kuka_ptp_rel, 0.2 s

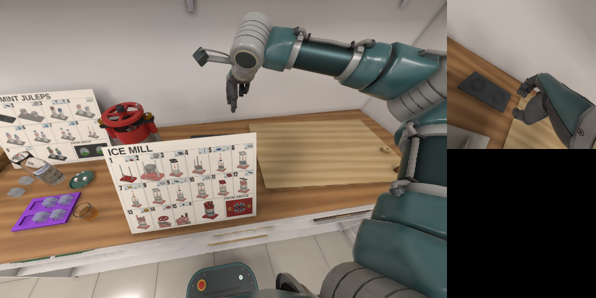R joints 114 45 -97 107 76 -80 69, 566 -111 277, -1 1 -100, 100 -8 -1, 33, tips 15 23 124, 23 71 126, 7 70 126, -10 40 66, -21 39 60. Torso joints 638. Base. Head -9 49. Camera 131 -15 557, 65 -10 -75, -15 -99 0

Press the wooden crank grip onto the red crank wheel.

PTP_REL {A1 0.47, A2 5.66, A3 -1.60, A4 2.18, A5 -1.74, A6 -1.56, A7 1.92}
GRIP(33.0)
